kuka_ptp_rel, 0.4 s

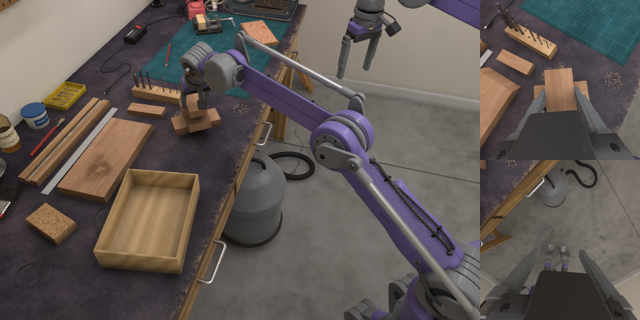R joints -20 19 72 -3 82 20, 485 1 237, 0 0 -100, 0 -100 0, 80. L joints 19 52 79 18 57 -32, 734 379 95, 47 -7 -88, -14 -99 0, 54. Torso joints 271. Camera -150 689 803, 61 -32 -72, -47 -88 0

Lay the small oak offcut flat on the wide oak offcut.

L: PTP_REL {A1 0.00, A2 -0.45, A3 3.09, A4 0.20, A5 -0.43, A6 0.40}
L: GRIP(44.7)
